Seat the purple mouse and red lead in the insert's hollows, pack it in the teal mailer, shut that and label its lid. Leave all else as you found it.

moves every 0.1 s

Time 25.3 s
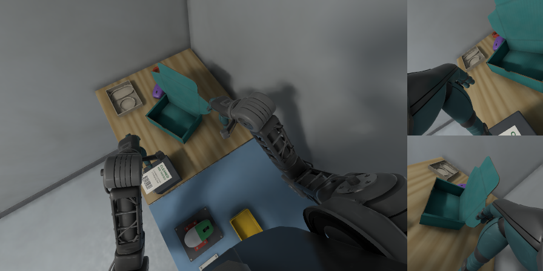C569 R514631316500600499447501585096t515488623i521606624m504606625r487607622e586643265 L445638288500600500553500415096t515512623i521394624m504394625r487393622e447644194

Lt500499500i500501500m500501500r500501500
L500501504500503500500t500489501i500512501m500512500r500512500e492498501
L500502511501509500500i500513501e481495502
L499504518501514500500t500485501i500513501m500512500r500512500e469490504
L499505522501518500500t500487500i500512500m500512500r500512500e466488506
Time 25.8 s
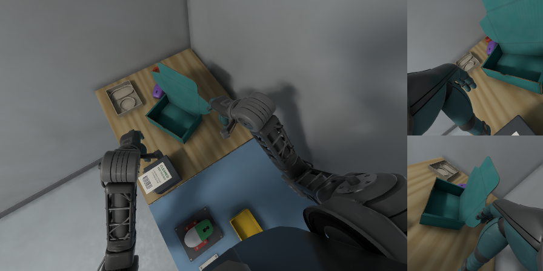C569 R514631316500600499447501585096t515488623i521606624m504606625r487607622e586643265 L445640293500600501540501408075t515498624i521409626m504407625r488406622e440642195

L499506524501520500500t500487500i500512500m500512500r500512500e474489507
L500506524502520499500t500488500i500510500m500512500r500512500
L500506525502520499500t500488500i500511500m500512500r500512500
L500506525502520500500t500501500i500501500m500501500r500506500
L499506525502520500500t500491499i500506499m500502499r500506500
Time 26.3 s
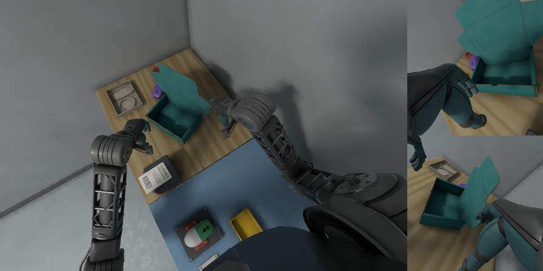C569 R514631316500600499447501585096t515488623i521606624m504606625r487607622e586643265 L445643306501600503504503400048t515485624i521423626m504421625r488423622e431637201

L500506524501520500500t500498500i500504500m500505500r500504500
L500506524501520500500i500505500m500505500
L500505525502520499500t500498500m500504500
L499505525502520499500t500492499i500505499
L499506524502520500500t501480496i500511498m500505499
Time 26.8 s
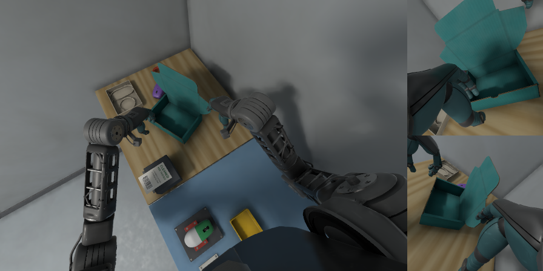C569 R514631316500600499447501585096t515488623i521606624m504606625r487607622e586643265 L445646319503600505468505405033t515476624i521430625m504426625r488427622e426631210

L500506524502519500500t500496500i500503500m500502500
L500506524502519500500t500506501i500496501e490480523
L500509519501515500500e490481519
L498514513501510500500e493488511
L501513506e497495504
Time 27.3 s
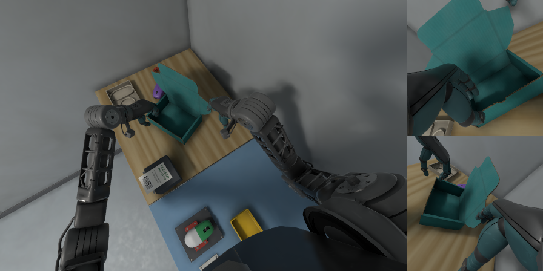C569 R514631316500600499447501585096t515488623i521606624m504606625r487607622e586642264 L446651329504600506445507417035t515478624i521428626m504428625r488427622e423623219

L501508501
L500501500500500500500
hold
hold
L502507501
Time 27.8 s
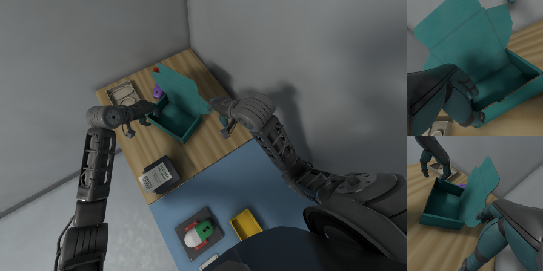C569 R514631316500600499447501585096t515488623i521606624m504606625r487607622e586643264 L446652329504600506444507417035t515479624i521428626m504428625r488427622e422622220

L503517502500501500500
L504524503
L503524502
L502522501
L501522501
